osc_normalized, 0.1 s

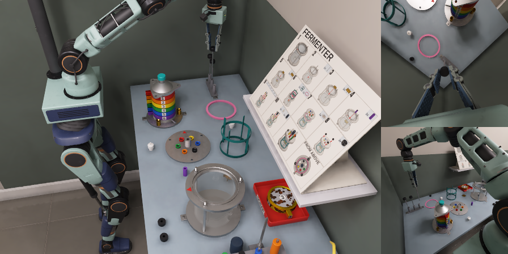R 624 181 292, 1 -1 -100, -83 55 -1, 25. Base. Camera 235 -1204 1065, 15 73 -67, 98 -20 0

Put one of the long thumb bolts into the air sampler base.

[-0.116, -0.070, 0.063, 0.003, -0.006, 0.297, 0.99, 0.000, 0.000, 0.000]
